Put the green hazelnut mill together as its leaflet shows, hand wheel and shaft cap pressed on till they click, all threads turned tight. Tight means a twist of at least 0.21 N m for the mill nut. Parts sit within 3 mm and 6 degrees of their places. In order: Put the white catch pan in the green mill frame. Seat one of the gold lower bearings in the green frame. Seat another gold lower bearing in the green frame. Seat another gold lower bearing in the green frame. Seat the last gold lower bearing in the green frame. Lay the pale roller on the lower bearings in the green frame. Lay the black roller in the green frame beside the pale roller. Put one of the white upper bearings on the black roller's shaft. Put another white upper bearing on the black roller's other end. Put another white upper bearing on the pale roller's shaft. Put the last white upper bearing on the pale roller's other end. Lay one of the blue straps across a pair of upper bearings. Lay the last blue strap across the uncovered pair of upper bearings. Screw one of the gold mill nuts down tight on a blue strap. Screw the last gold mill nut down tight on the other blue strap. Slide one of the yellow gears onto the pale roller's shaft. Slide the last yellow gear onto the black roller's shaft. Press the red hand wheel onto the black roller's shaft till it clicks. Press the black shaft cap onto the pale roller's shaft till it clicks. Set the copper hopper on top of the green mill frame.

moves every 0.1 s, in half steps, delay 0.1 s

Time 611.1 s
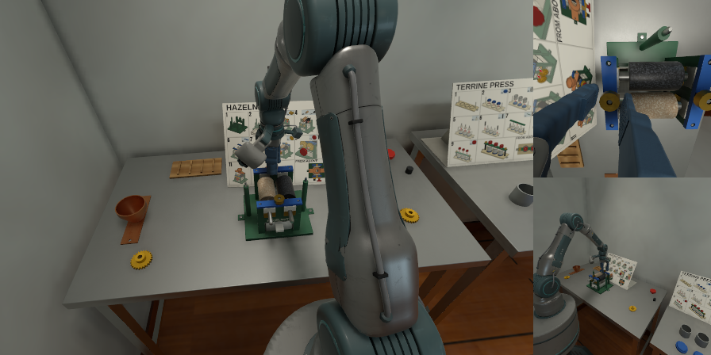C542 R502642417500600501490501400038e520521342

R518498505500378500500
R515498508500382500500
R508498512500392500500
R502498511500408500500
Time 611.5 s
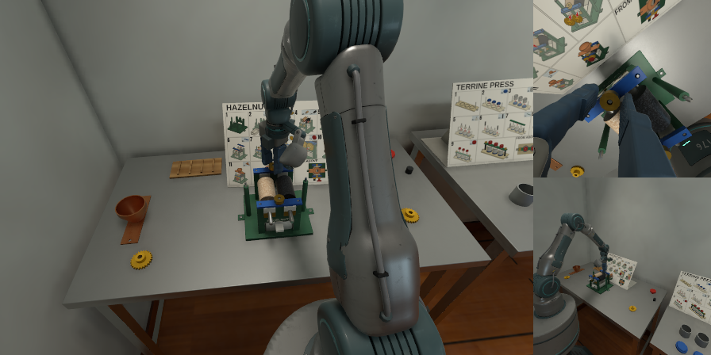C542 R506642418500600501570500429038e521521343

R500498506500444500500
hold
R502496499502498499500
hold
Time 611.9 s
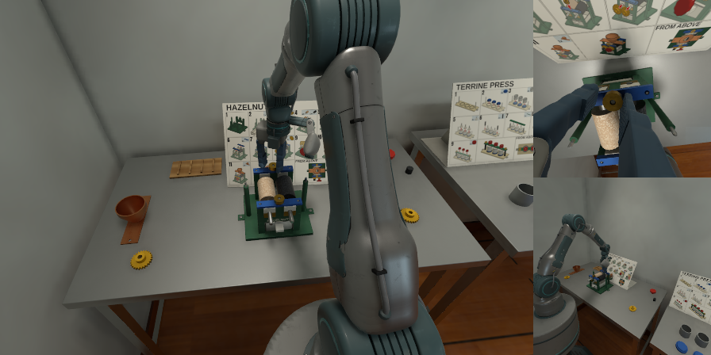C542 R506642420500600500594500466038e521522344

hold
R500498497500500500462
hold
hold
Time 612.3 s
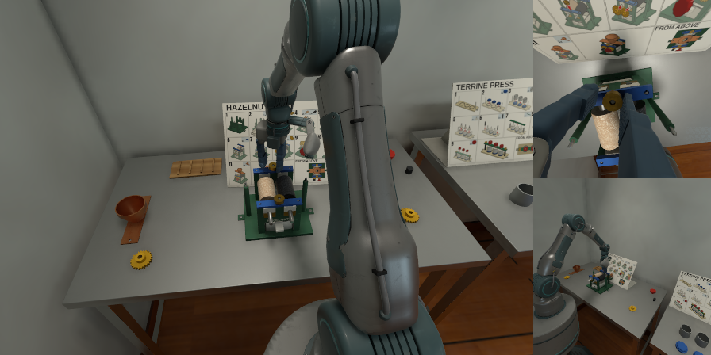C542 R506642420500600501594500465037e521522344

hold
hold
hold
R502498496500506500500
R502498493500534500500
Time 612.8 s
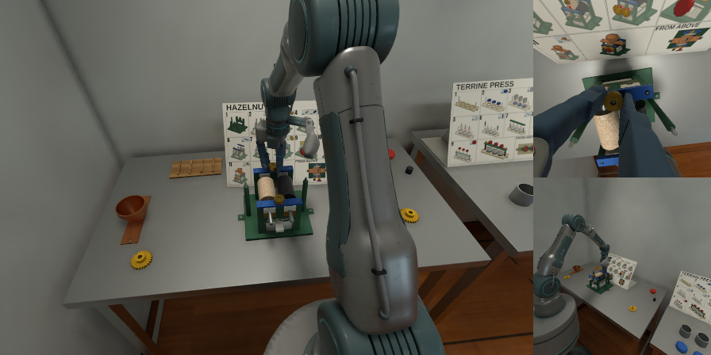C542 R506642420501600501594500465027e521522344

R499498490500568500500
R497498487500594500500
R494498487500608500500
R491498489500614500500
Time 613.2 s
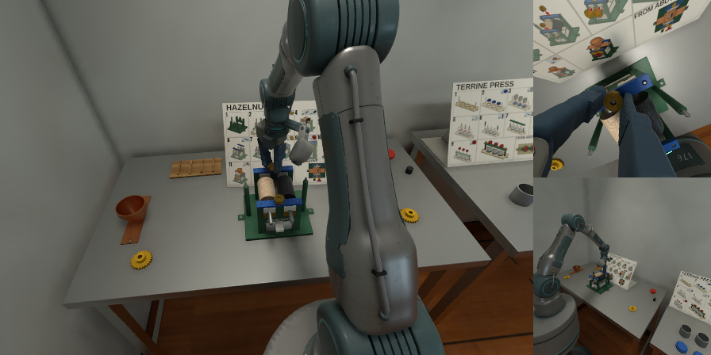C542 R505642419501600500571500430027e521521343

R489498491500614500500
R489498494501614502500
R489498496501614502500
R489498499501616502500
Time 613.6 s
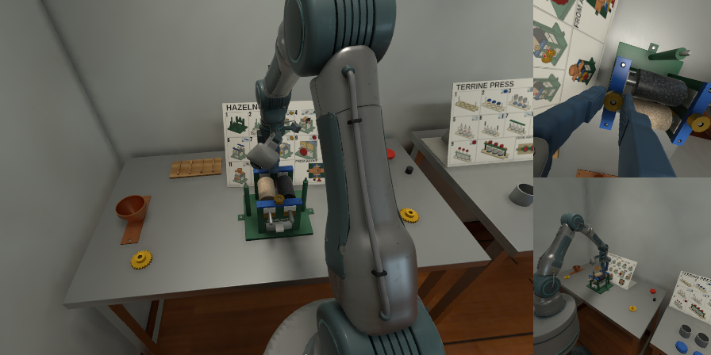C542 R502642418501600500498500400027e519521343

R490498501500616500500
R490498504500616500500
R492498507500616500500
R495498507500616500500
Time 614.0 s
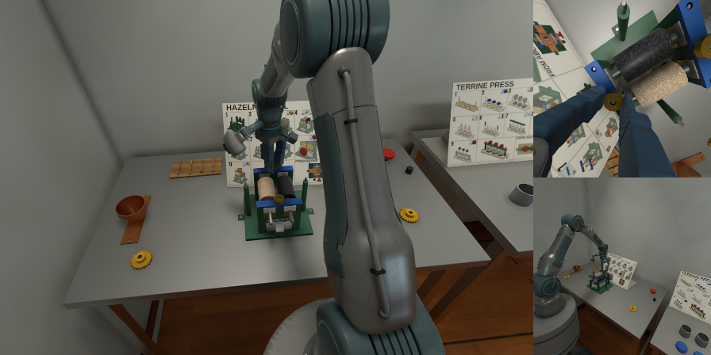C542 R500642419501600500425500434027e518522344

R497498508502614499500
R499498508502614499500
R502498509502616499500
R505498509502616499500
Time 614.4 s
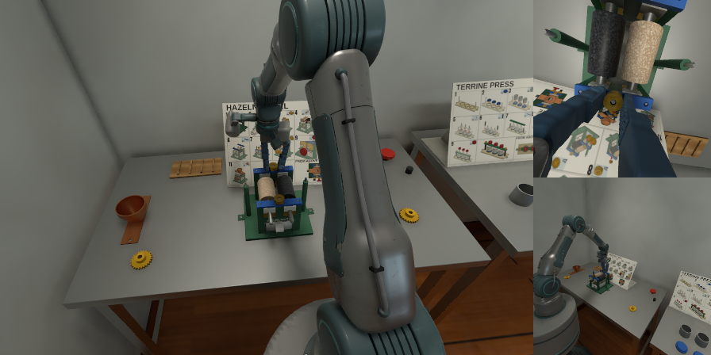C542 R499642422500600500400500509027e518524346

R508498509500616500500
R509498508500616500500
R512498505500614500500
R511498501500602497500
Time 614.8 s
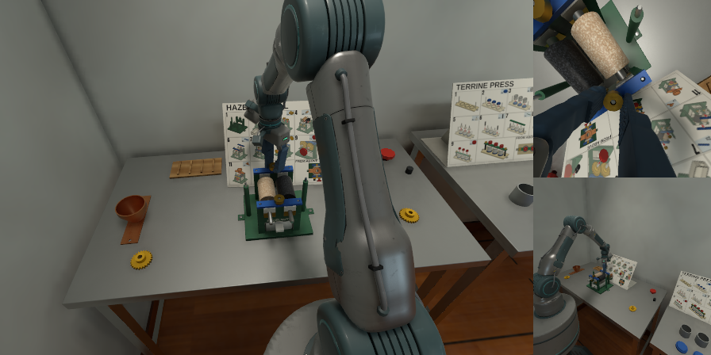C542 R501642424499600500440500580027e519525347

R510498499500588497500
R509498498499570498500
R507498496500556500500
R506498495500542500500
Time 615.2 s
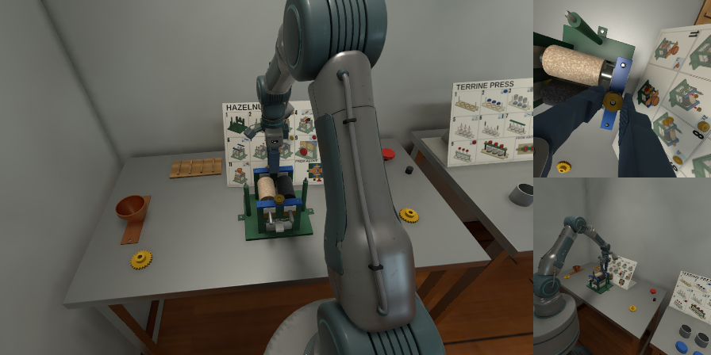C542 R503642425500600500502500600028e520525347

R506498495500530500500
R503498495499516498500
hold
hold
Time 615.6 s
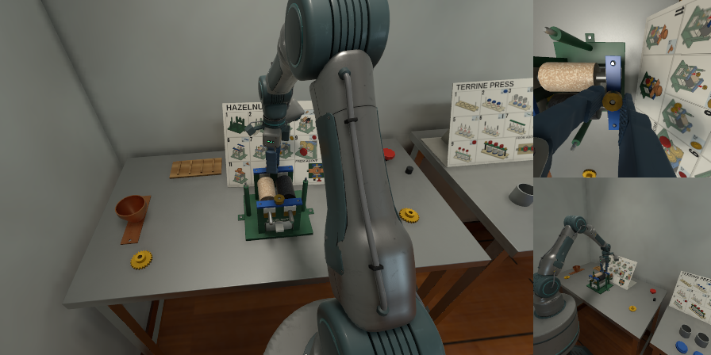C542 R503642425500600501519499598029e520524347

R503498495498522501500
R505498493498544501500
R506498492498554501500
R506498492499550498500
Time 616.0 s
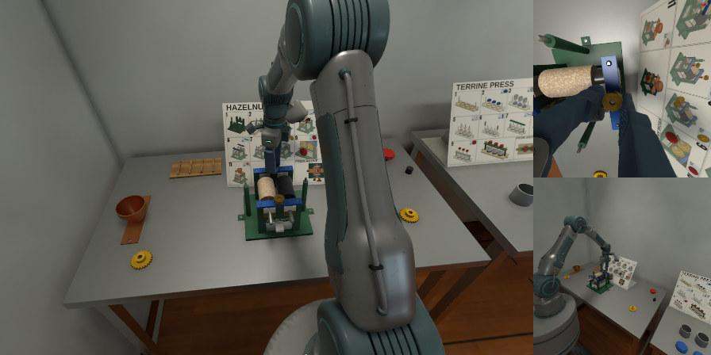C542 R504642425500600501538499592029e520524347

R505498493499532498500
hold
R500498497498500501500
hold
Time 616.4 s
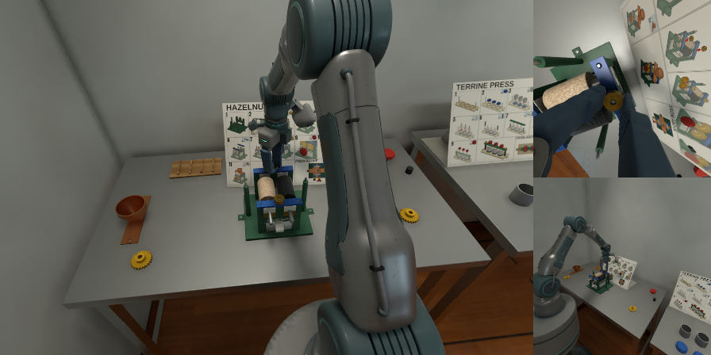C542 R505642424501600501556499583027e520524346

hold
R499496498498498501511
hold
hold
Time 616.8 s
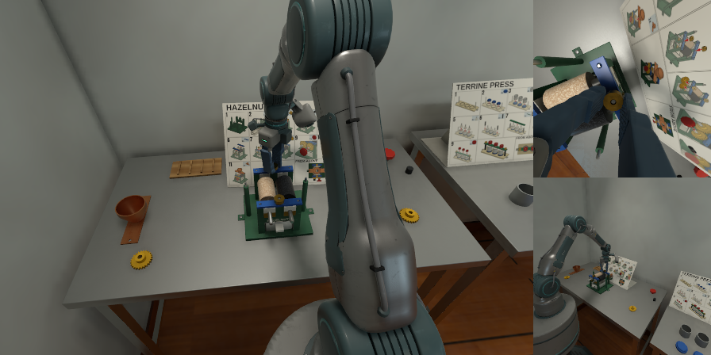C542 R505642424500600501556499583030e520524346

R500498497
R500498497500500500500
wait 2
R500470497
R496446495
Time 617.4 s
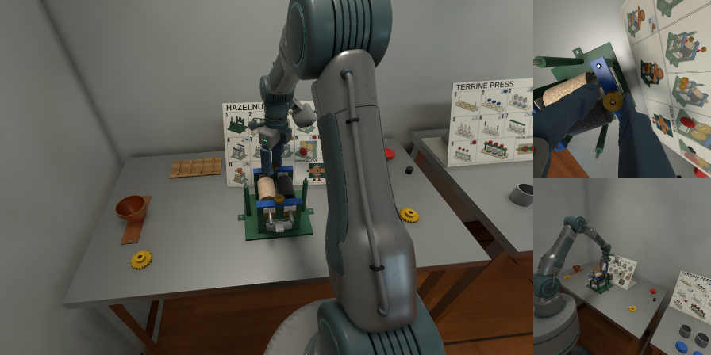C542 R505642424500600501555500583038e520524347

R469444480500496500500
R440468462500494500500
R417488451500492500500
R409500445500492500500
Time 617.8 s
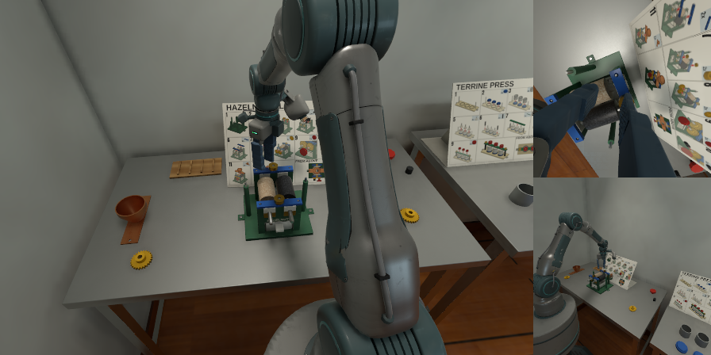C542 R496633419500600501553499585038e519520341

R406510442500490500500
R407514443498490501500
R409522445498492501500
R410528443498492501500
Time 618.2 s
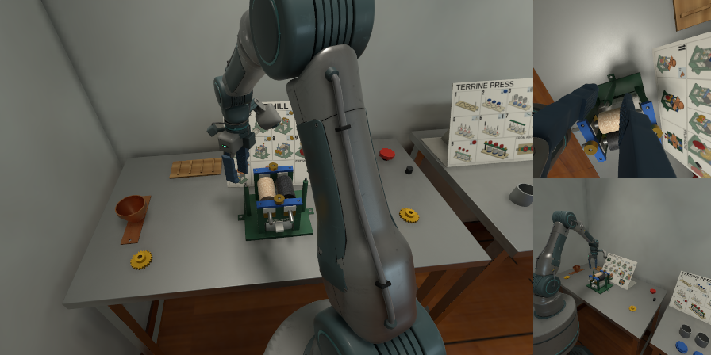C542 R477636408500600501547499588038e511519336

R410534443498492501500
R411534445498490501500
R413536446498490501500
R413536446501492502500
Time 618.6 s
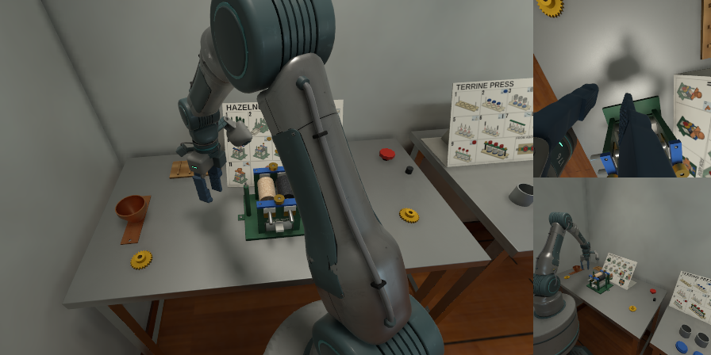C542 R458644396501600500541500591038e501521334

R413534446501492502500
R413534443500492503500
R411534445498492501500
R413536446498492501500
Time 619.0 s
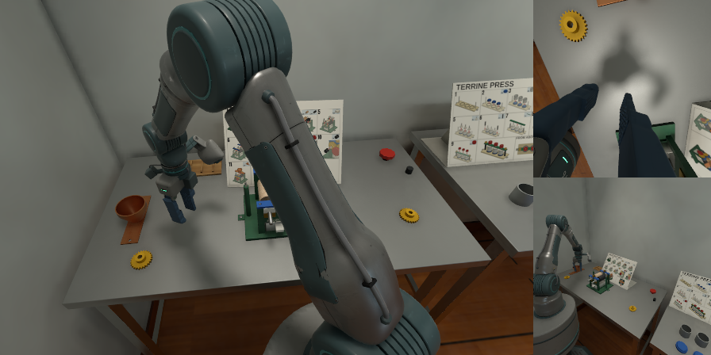C542 R437652383501600500536499593038e487526331

R413536446500490503500
R413534446500490503500
R414534445500492503500
R420532448498492501500
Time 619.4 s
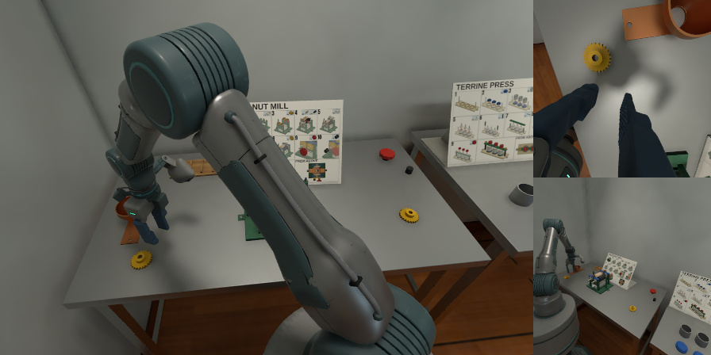C542 R420659374501600500530500595038e478531329

R437524459498494501500
R458516473500496503500
R478506484
R493502492
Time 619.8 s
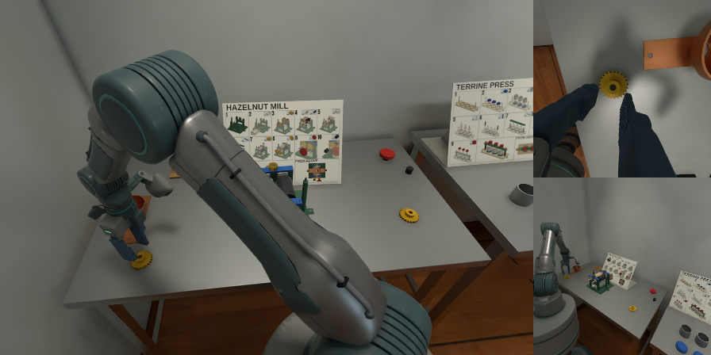C542 R408665366500600500526500597038e468538327

R499498498500500500500
hold
R502496499
hold
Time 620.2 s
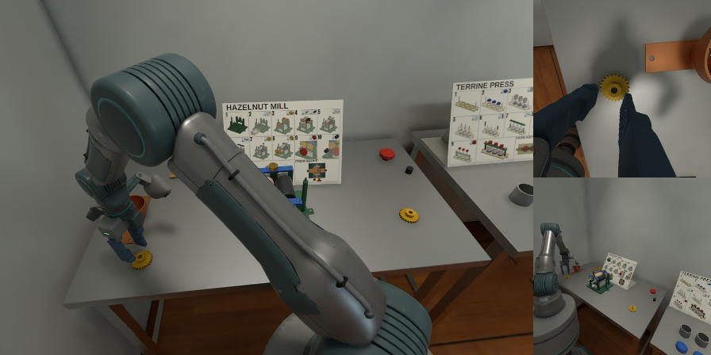C542 R407665366500600500526500597038e468539326

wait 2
R500522497501498502505
R499546498
R500554497500500500500
R500544497
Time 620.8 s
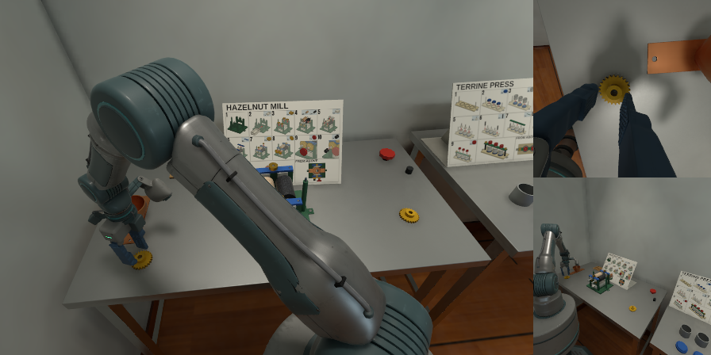C542 R407670366500600500525500597043e466541327

R502524496
hold
hold
R502500499500500500460
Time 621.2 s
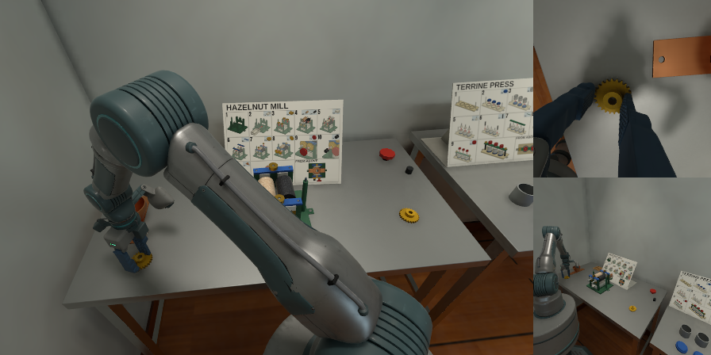C542 R407676366500600500526500597043e464544329

R502500499500500500460
R503500497498500501460
hold
R503502497500500500473
hold
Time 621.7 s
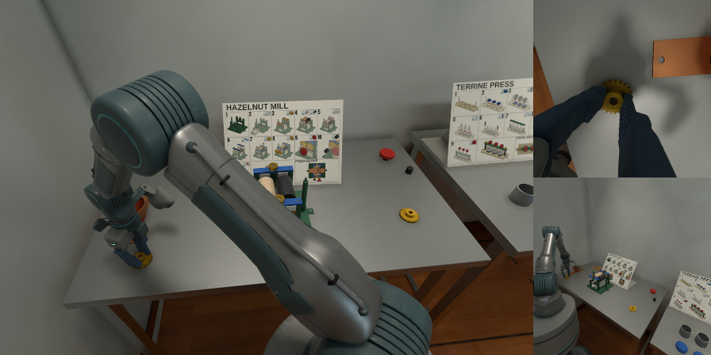C542 R407676366499600500526500597026e464544329

R506494498500494497500
R512478495499482496500
R523466490499464490500
R536468484498440483500
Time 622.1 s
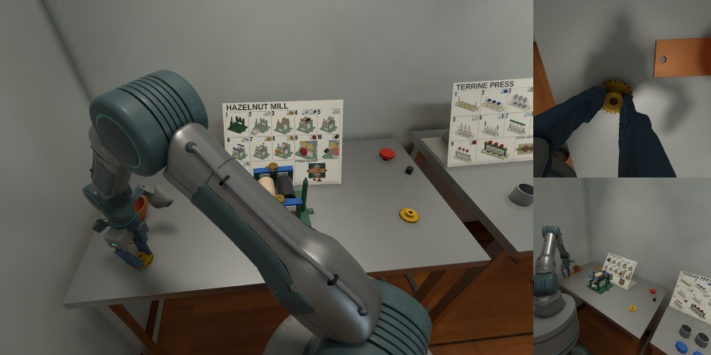C542 R407675366501600500520500598026e464544328

R544476483497424479500
R546482486497420476500
R548480487497422476500
R546480489494422476500
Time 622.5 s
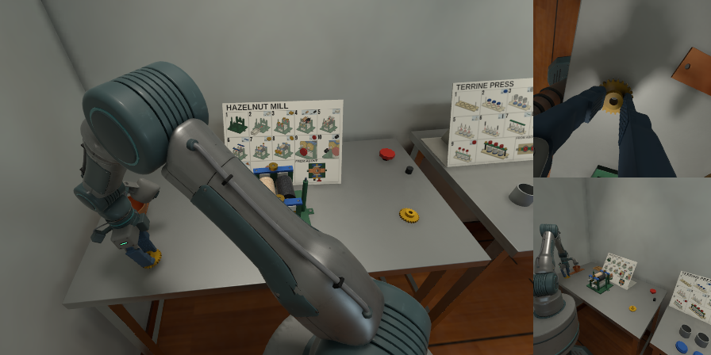C542 R417669363517599504464503593026e465540324

R543478491492422473500
R544480496491422471500
R541480498489422470500
R540478500488424471500
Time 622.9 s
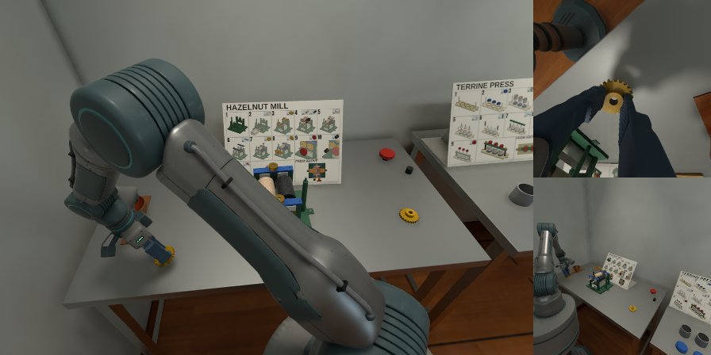C542 R424666361530595511425516565026e465538321

R538478501486424469500
R537480502485426468500
R534480505484426464500
R531478508483428462500
